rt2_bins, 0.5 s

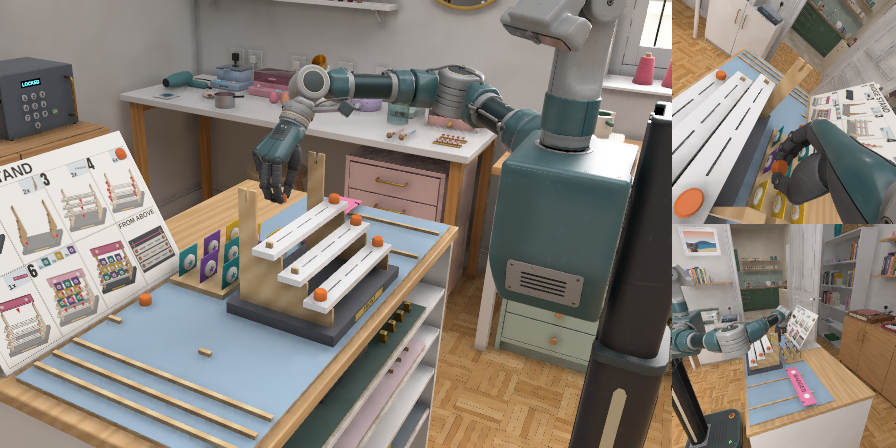R 560 -55 169, 0 1 -100, 9 100 1, 14, tips 15 32 123, 23 60 125, 7 62 125, -10 43 56, -22 41 51. Base. Camera -57 938 624, 41 -82 -40, -89 -46 4

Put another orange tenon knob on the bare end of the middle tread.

0 62 191 147 130 126 170 255 128 127 129 128 128 128 127 129 129 128 128 128 128 128 128 128 128 128
